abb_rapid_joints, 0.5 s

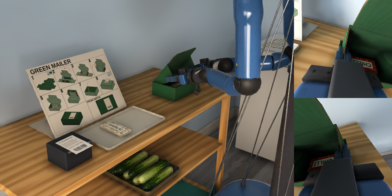R joints -33 -17 101 -69 -37 79, 494 -93 108, 95 -4 -29, -6 -100 -4, 6. L joints -31 -18 102 -69 -35 79, 491 105 107, 95 5 -30, 6 -100 4, 6. Torso joints 738. Base. Camera -524 1486 731, 59 -70 -39, -77 -64 0
T_ROB_R: MoveAbsJ [-33.3,-17.2,101.2,-69.3,-36.7,79.3], vmax, fine, tool0;
T_ROB_R: g_MoveTo 6.3;
T_ROB_L: MoveAbsJ [-31.4,-18.3,101.9,-68.9,-35.2,78.5], vmax, fine, tool0;
T_ROB_L: g_MoveTo 6.3;
Set_torso [737.5];
Set_base [0.0,0.0,0.0];

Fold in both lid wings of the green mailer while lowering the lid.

T_ROB_R: MoveAbsJ [-34.2,-17.0,92.5,-94.9,-35.1,104.5], vmax, fine, tool0;
T_ROB_R: g_MoveTo 0.3;
T_ROB_L: MoveAbsJ [-32.4,-18.0,93.5,-95.3,-34.2,104.6], vmax, fine, tool0;
T_ROB_L: g_MoveTo 0.0;
Set_base [-0.1,-0.1,0.0];
